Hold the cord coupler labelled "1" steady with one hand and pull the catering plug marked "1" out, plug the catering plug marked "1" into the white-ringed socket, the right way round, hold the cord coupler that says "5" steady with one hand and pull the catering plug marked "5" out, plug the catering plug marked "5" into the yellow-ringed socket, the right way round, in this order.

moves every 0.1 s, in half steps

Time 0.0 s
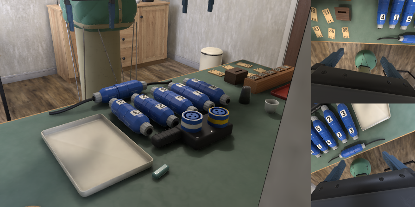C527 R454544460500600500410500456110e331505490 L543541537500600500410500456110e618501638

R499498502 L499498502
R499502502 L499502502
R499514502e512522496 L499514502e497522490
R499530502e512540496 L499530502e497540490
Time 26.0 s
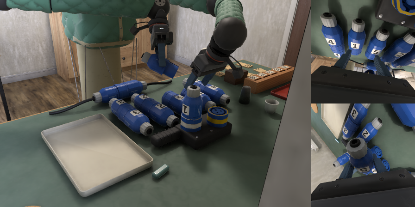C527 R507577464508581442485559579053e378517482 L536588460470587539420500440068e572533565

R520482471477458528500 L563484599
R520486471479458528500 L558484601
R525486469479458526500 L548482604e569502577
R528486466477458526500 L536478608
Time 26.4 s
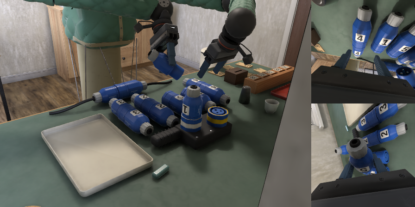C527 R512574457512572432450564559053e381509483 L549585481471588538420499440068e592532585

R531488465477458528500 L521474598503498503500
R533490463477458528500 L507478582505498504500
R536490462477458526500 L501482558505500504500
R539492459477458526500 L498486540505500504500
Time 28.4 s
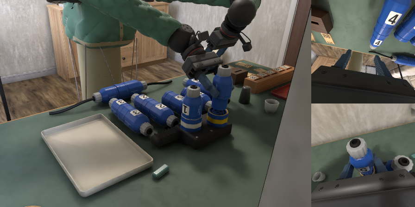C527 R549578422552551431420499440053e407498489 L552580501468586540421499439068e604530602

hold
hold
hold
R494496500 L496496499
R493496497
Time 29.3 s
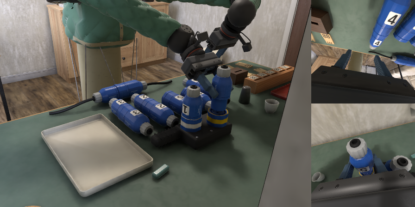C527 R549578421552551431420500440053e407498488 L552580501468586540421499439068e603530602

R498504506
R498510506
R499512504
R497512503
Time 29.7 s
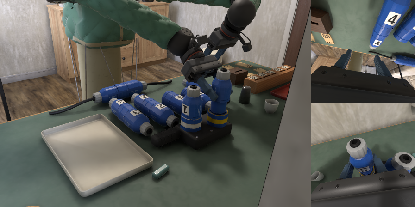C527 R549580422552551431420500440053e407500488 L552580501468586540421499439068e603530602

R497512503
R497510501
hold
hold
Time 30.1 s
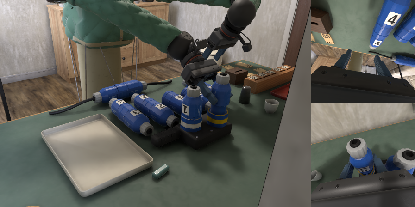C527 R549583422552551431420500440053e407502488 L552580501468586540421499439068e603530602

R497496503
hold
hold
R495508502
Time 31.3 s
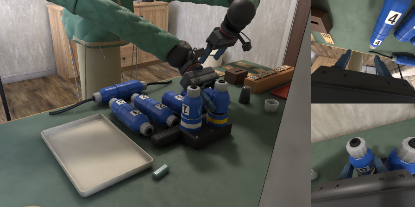C527 R549590422553549430420500440053e408509487 L552580501468586540421499439068e603531601

R497548501
hold
L497494501
R497536501
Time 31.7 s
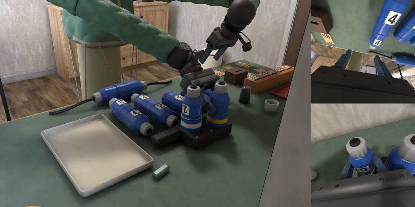C527 R549590422553549430420500440053e408510487 L552580501468586540421499439068e603531601

R497526501503500503500
R497514501502500501500
R497502503e512504502
R497494503500500500500e514500503
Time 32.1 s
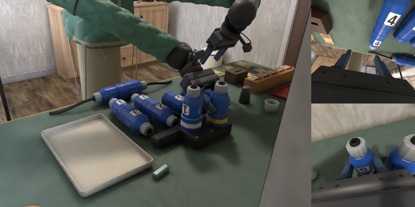C527 R549590422553549430420500440053e408509487 L552580501468586540421499439068e603531601

R499490504
hold
hold
hold
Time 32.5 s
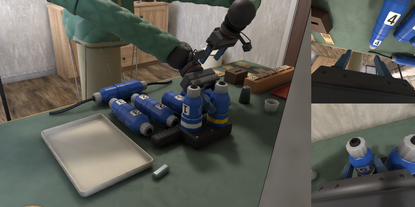C527 R549590422553549431420500440053e408508487 L552580501468586540421499439068e603530602

hold
R495492502
R496494500497500501513
R496496500
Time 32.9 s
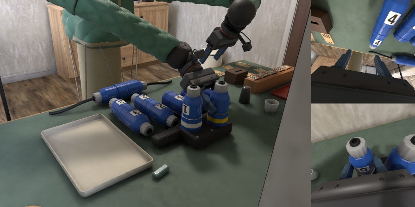C527 R549590422553549431420501440055e407508487 L552580501468586540421499439068e604530602

R497498501
R497502501
R497504501
R492490510
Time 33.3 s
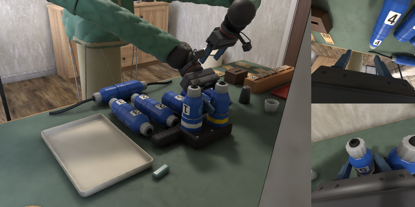C527 R549590422553549430420500440066e407508487 L552580501468586540421499439068e603530602

R484470520
R473446531
R465430542
R462414550
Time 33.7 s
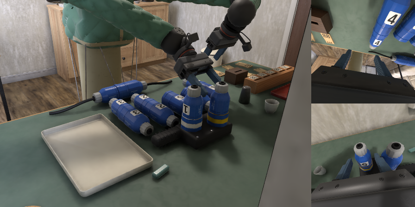C527 R543578430553548430420500440066e400500487 L552580501468586540421499439068e603530602

R459408551e467440509
R463414548e472438513
R465422540e474450512
R475440531e485472507
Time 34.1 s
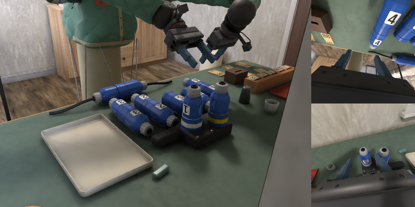C527 R536560440553548430420500440066e391486489 L552580501468586540421499439068e603530602

R482458519
R489480511
hold
hold
R497496501
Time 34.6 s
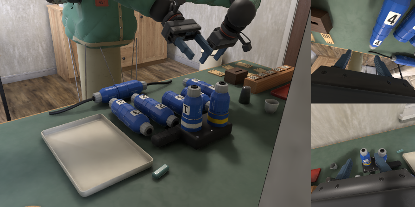C527 R535557441553549430420500440066e388482490 L552580501468586540421499439068e603530602

hold
hold
R497494501
hold
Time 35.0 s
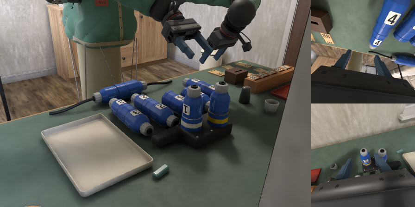C527 R535557441553549430420500440066e388482490 L552580501468586540421499439068e603530602

hold
hold
R497498503
hold
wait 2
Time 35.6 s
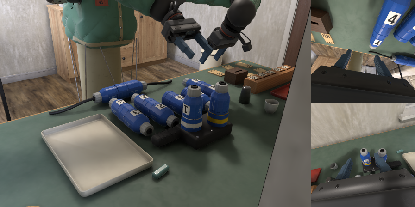C527 R535557442553549430420500440066e388482490 L552580501468586540421499439068e603530602

hold
hold
hold
hold
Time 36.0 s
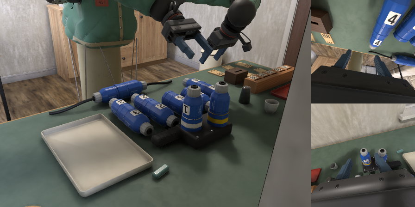C527 R535557442553549430420500440066e388482490 L552580501468586540421499439068e603530602

hold
hold
hold
hold
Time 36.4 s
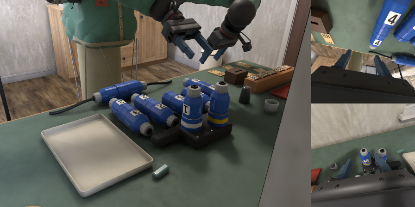C527 R535557442553549430420500440066e388482490 L552580501468586540421499439068e603530602

done
